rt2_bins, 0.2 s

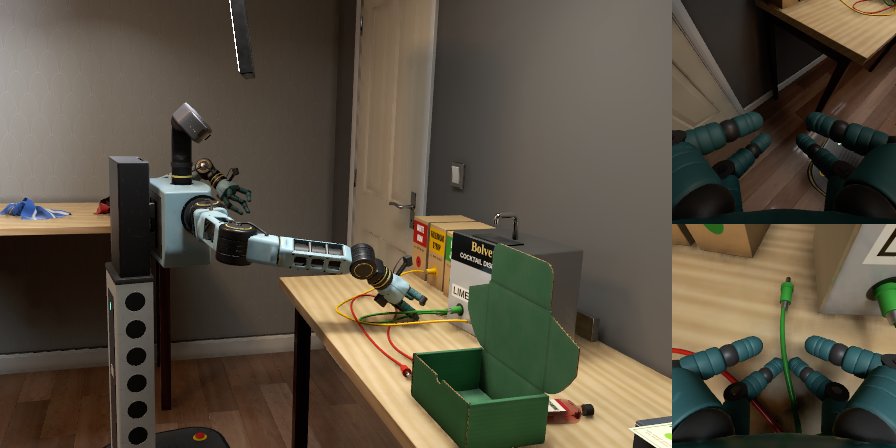R 506 -628 27, 77 3 -64, 3 -100 0, 33, tips 19 -25 109, 19 25 109, -19 12 131, -19 -7 130. L 352 282 153, 50 -65 -57, -79 -61 0, 34, tips 19 25 110, 19 -25 109, -19 -21 131, -19 21 131. Base. Camera -413 -1977 546, 44 88 -18, 90 -44 4

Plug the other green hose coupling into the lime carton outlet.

0 114 144 128 128 128 128 180 128 128 128 128 128 128 128 127 128 128 128 128 128 128 128 128 128 128 179 128 128 128 128 128 128 128 128 128 128 128 128 128 128 128
